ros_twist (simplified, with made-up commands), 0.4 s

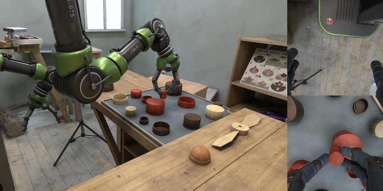R 491 -164 910, -2 3 -100, -78 62 4, 17, tips 0 -17 145, 12 17 146, -12 16 146. L 101 221 699, 0 0 -100, -100 0 0, 126, tips 0 75 145, 12 -74 147, -12 -74 147. Base. Camera -68 -714 1196, 59 72 -37, 78 -62 4

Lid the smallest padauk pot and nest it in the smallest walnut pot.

right_twist: {linear: {x: -0.198, y: -0.039, z: -0.047}, angular: {x: 0.01, y: 0.00, z: -0.25}}
right_gripper: {position: 0.002}
right_thumb: {thumb_x: 0.000, thumb_y: 0.000, thumb_z: 0.000}
right_index: {index_x: 0.000, index_y: 0.000, index_z: 0.000}
right_middle: {middle_x: 0.000, middle_y: 0.000, middle_z: 0.000}
left_twist: {linear: {x: 0.000, y: 0.000, z: 0.000}, angular: {x: 0.00, y: 0.00, z: 0.00}}
left_gripper: {position: 0.126}
left_thumb: {thumb_x: 0.000, thumb_y: 0.000, thumb_z: 0.000}
left_index: {index_x: 0.000, index_y: 0.000, index_z: 0.000}
left_middle: {middle_x: 0.000, middle_y: 0.000, middle_z: 0.000}
cmd_vel: {linear: {x: 0.000, y: 0.000}, angular: {z: 0.000}}
